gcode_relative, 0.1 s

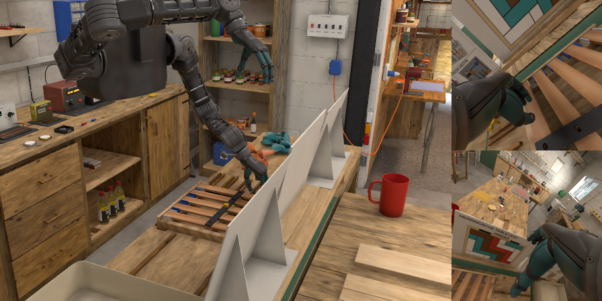R 592 9 591, 0 0 -100, 100 0 0, 96, tips 15 -12 123, 21 106 124, 4 106 125, -13 107 122. L 466 224 95, -1 7 -100, -97 -25 -1, 25, tips 15 -27 125, 24 -67 126, 7 -66 125, -10 -40 66. Base. Camera 1385 -1105 866, -59 73 -35, 77 63 2

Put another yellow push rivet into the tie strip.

T2 G91 G1 X2.1 Y22.2 Z0.2 A0.0 B0.0 C0.0 S24.7
